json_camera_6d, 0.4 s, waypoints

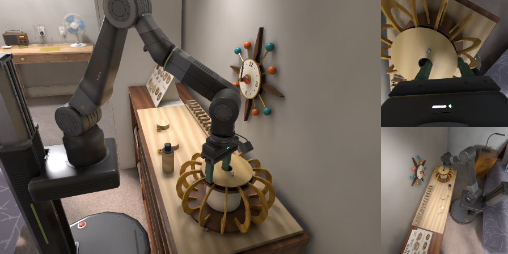R 83 141 731, -4 86 50, -72 33 -61, 65. Base. Camera 655, 4 -87 -49
{"arm": {"position": [0.083, 0.141, 0.731], "rotation": [0.694, 0.383, -0.610, -0.719, 0.326, -0.613], "gripper": 0.065}, "base": [0.000, 0.000, 0.000]}

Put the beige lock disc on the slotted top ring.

{"arm": {"position": [0.083, 0.142, 0.731], "rotation": [0.692, 0.385, -0.611, -0.721, 0.323, -0.613], "gripper": 0.076}, "base": [0.000, 0.000, 0.000]}
